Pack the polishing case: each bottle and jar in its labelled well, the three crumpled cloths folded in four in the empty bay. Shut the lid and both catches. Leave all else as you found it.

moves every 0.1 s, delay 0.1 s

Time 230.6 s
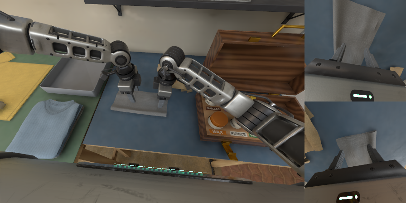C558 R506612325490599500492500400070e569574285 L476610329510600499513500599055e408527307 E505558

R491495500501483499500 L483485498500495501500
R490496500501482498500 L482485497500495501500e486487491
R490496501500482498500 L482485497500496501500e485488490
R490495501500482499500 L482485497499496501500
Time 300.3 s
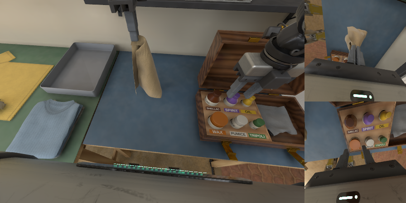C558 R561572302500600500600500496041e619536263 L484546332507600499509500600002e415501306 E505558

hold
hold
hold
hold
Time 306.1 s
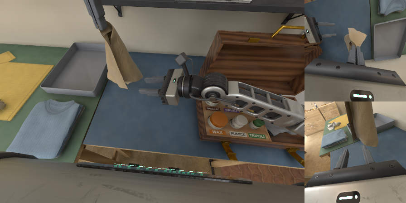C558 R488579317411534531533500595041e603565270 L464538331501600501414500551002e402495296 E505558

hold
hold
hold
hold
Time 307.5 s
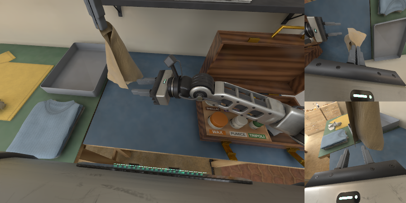C558 R481582319410534528530500595038e596569274 L464538331501600501414500551002e402495296 E505558

R487505503500499500500
R487505503
R488505503500499500497
R488505503
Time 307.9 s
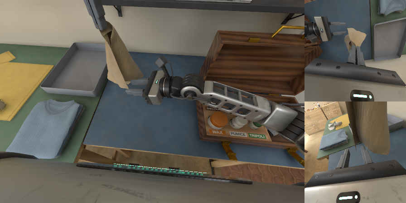C558 R475584320410534527529500596035e591570277 L464538331501600501414500551002e402495296 E505558

R489504504
R489504503
R490503503
R493502502
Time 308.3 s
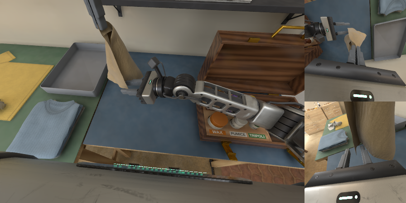C558 R470586321410534526528500596032e586572279 L464538331501600501414500551002e402495296 E505558

R496502502
hold
hold
hold
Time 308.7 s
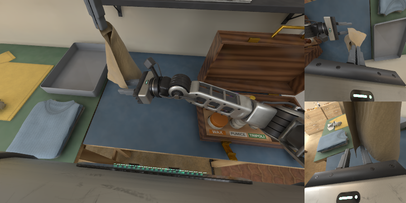C558 R467587322410534526528500596032e584573280 L464538331501600501414500551002e402495296 E505558

R500500500500500500468
hold
hold
hold
hold
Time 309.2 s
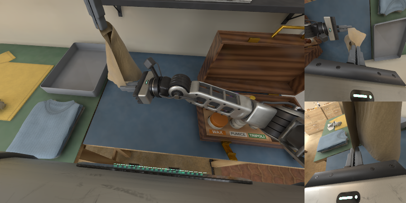C558 R467587322410534526528500596002e584573280 L464538331501600501414500551002e402495296 E505558

hold
hold
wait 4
R502498500500500498500 L499500500500501500500
R505495500499500496500 L497501500501503499500
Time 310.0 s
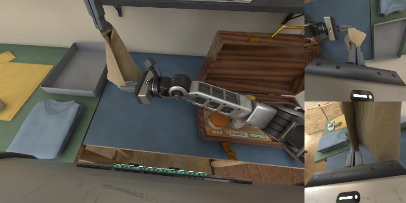C558 R467587322410534526528500596002e584573280 L464538331501600501414500551002e402495296 E505558

R508490501498499493500 L495501501503506497500
R511487501497499490500 L493502502504509496500
R514484501497498487500 L491503502504512496500
R517481501496498485500 L490503501505514495500
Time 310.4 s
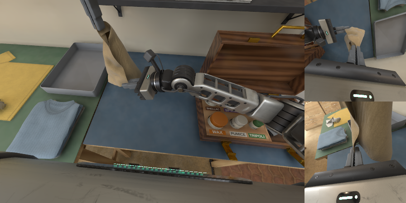C558 R471583322413543525527500596002e585568283 L462538331504600504419501558002e398497294 E505558

R517479501496497484500 L489502501506514495500
R517480501496497484500 L489502502506514495500
R517479502496497484500 L490503502505514494500e484509487
R517479502496498485500 L492504502505514494500
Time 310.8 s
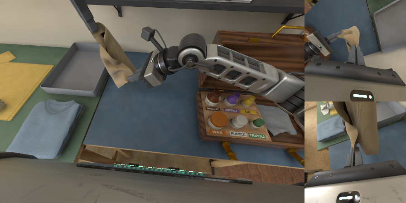C558 R478575323425564519524499597002e587555291 L458540332513599511433501574002e390502289 E505558

R516478502496498485500 L494505501505514494500
R515477503496497485500 L496507501504514493500
R514476504497497486500 L498508501503514492500
R513476504498497486500 L500509500503515492500
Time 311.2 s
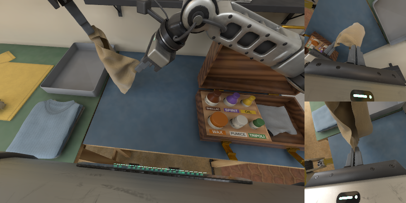C558 R485565324441580512520500598002e584541297 L455542332526596513450501587002e384507284 E505558

R512476504498496486500 L501510500503515492500
R512476505498496486500 L501510500503515492500
R513476505498497486500 L501510500503515492500
R512475504498497486500 L502510499502514491500
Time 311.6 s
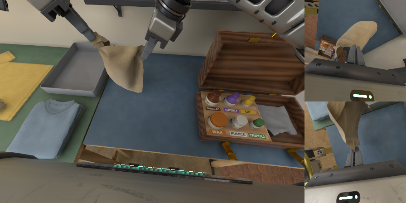C558 R491554326459591507515499599002e579528302 L455546332540591510472502596002e380513281 E505558

R511477504498497487500 L503511499502513491500
R509480504498498489500 L505513500502511490500
R506485503499499491500 L508515500502509489500
R504488502499499492500 L510517500501507489500
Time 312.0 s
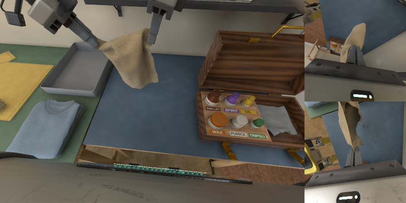C558 R496544328477597503511500599002e572517303 L457551332554584504491501600002e378518279 E505558

R502490502499499493500e490483499 L512518499500505488500
R501491502499500494500e492482498 L513519499500504488500e498509498
R501492501500500495500e492483498 L513520499500503488500
R501492501500500495500e492485498 L513519500500503488500
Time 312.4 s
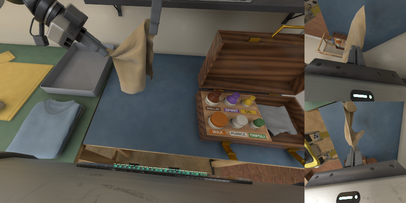C558 R497539329488599501510500600002e567509303 L462559332568573499500501600002e377523278 E505558

R501493501500500495500e493486497 L511517500500503489500
R500493501500500496500e493487497 L509514500500503491500
R500495501e495490498 L506511499500502493500
R501496501499500499500e497491498 L504507499500501496500
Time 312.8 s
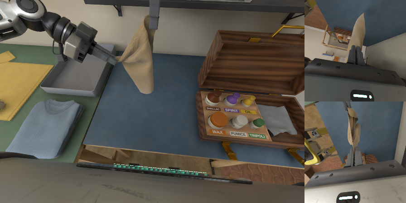C558 R497536329495600501510499600002e564503302 L467566332579561496505500600002e378528278 E505558

L501504500
hold
hold
hold
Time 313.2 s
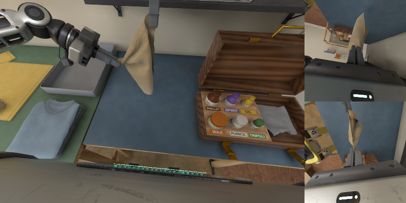C558 R497536329497600500510500600002e563501301 L468567332582557495506500600002e378529279 E505558

hold
hold
hold
hold
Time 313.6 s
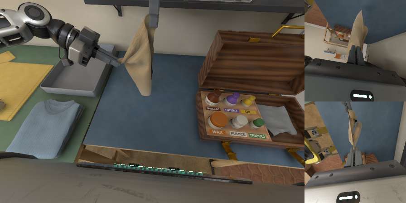C558 R497536329497600500510500600002e563501301 L468567332582557495506500600002e378529279 E505558

hold
hold
hold
hold
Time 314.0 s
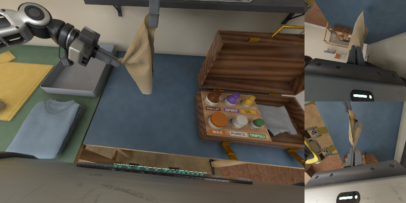C558 R497536329497600500510500600002e563501301 L468567332582557495506500600002e378529279 E505558

hold
hold
hold
hold
